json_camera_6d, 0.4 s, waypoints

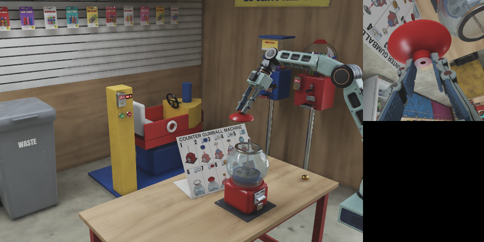R 287 -60 1633, -51 86 2, 43 28 -86, 29. Base. Camera 1604, 0 -95 -31
{"arm": {"position": [0.287, -0.060, 1.633], "rotation": [0.742, 0.430, 0.515, 0.431, 0.283, -0.857], "gripper": 0.029}, "base": [0.000, 0.000, 0.000]}

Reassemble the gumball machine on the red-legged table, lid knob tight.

{"arm": {"position": [0.257, -0.043, 1.584], "rotation": [0.548, 0.359, 0.755, 0.741, 0.209, -0.638], "gripper": 0.017}, "base": [0.000, 0.000, 0.000]}
